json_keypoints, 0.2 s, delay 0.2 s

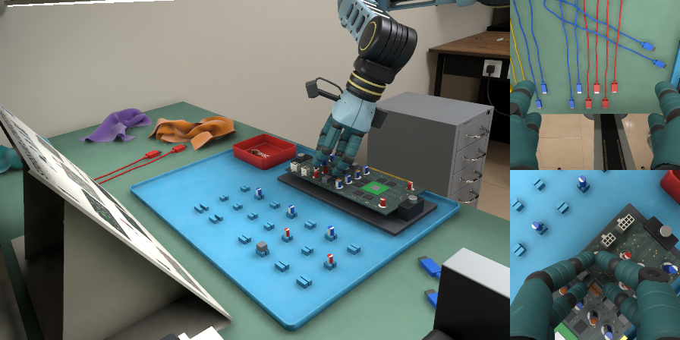R 420 -334 67, 31 -29 -91, -68 -73 0, 0, tips 19 -7 131, 19 8 131, -19 16 131, -19 -15 131. L 489 103 266, 0 0 -100, 0 -100 0, 112, tips 19 66 131, 19 -66 131, -19 -66 131, -19 66 131. Base. Camera 890 139 381, -50 -75 -43, -81 58 -9
{"right": {"points": [383.6, -299.6, 176.2, 427.3, -327.1, 67.4, 413.6, -341.6, 67.4], "thumb": [18.6, -6.7, 130.8], "index": [18.6, 7.6, 130.8], "middle": [-18.6, 16.0, 130.9], "ring": [-18.6, -15.3, 131.0]}, "left": {"points": [489.2, 102.5, 386.5, 488.9, 36.8, 266.4, 488.9, 168.5, 266.6], "thumb": [18.6, 66.1, 131.0], "index": [18.6, -66.1, 131.0], "middle": [-18.6, -66.1, 131.0], "ring": [-18.6, 66.1, 131.0]}, "base": [0.0, 0.0, 0.000]}

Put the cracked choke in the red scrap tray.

{"right": {"points": [384.0, -299.7, 193.0, 427.7, -327.2, 84.2, 413.9, -341.9, 84.3], "thumb": [18.6, -6.1, 130.2], "index": [18.6, 7.3, 130.0], "middle": [-18.6, 13.5, 130.1], "ring": [-18.6, -12.8, 130.3]}, "left": {"points": [489.0, 102.7, 386.6, 488.8, 36.9, 266.5, 488.8, 168.6, 266.6]}, "base": [-0.1, 0.1, 0.000]}
